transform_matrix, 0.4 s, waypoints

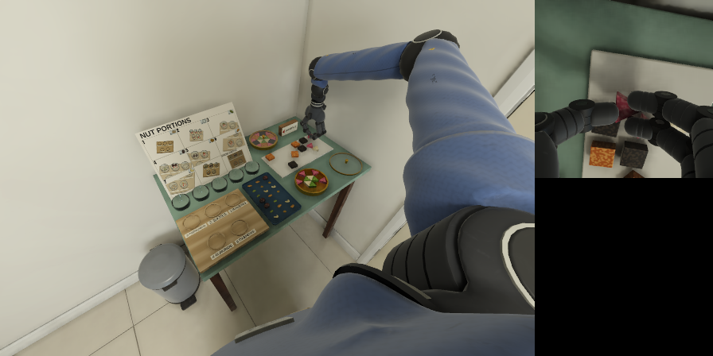R 844 -702 843, 0 0 -100, -97 -23 0, 7, tips 0 -17 159, 15 13 161, -15 12 160. Base. Camera 128 -46 1535, 59 -32 -74, -47 -88 0
matrix: 0.232 -0.973 0.000 0.844 -0.973 -0.232 -0.003 -0.702 0.003 0.001 -1.000 0.843; gripper: 0.007; thumb: 0.000 -0.017 0.159; index: 0.015 0.013 0.161; middle: -0.015 0.012 0.160
base: 0.000 0.000 0.000

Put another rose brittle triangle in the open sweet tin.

matrix: 0.182 -0.983 -0.005 0.720 -0.983 -0.182 -0.006 -0.605 0.005 0.006 -1.000 0.852; gripper: 0.000; thumb: 0.000 -0.013 0.157; index: 0.015 0.010 0.159; middle: -0.015 0.010 0.159
base: 0.000 0.000 0.001
